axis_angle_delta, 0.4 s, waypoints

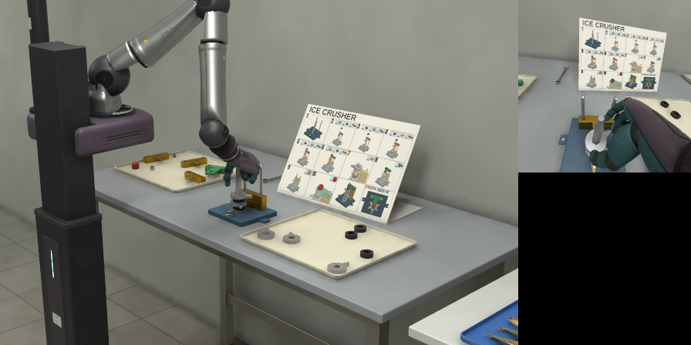R 316 -258 111, 16 42 -89, 93 -38 -1, 39, tips 15 10 124, 15 83 126, 6 43 70, -10 42 60, -22 40 55. Base. Camera -1142 -1862 813, 66 69 -30, 72 -69 0

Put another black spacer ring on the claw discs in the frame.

position: 2.4 -9.3 1.8; rotation: 0.05 -0.06 -1.00 6.0; gripper: 3.8; thumb: 0.0 0.1 0.0; index: 0.0 0.0 0.0; middle: 0.0 0.0 0.4; ring: 0.0 -0.2 0.5; little: 0.1 -0.1 0.3
base: 0.0 0.0 0.0
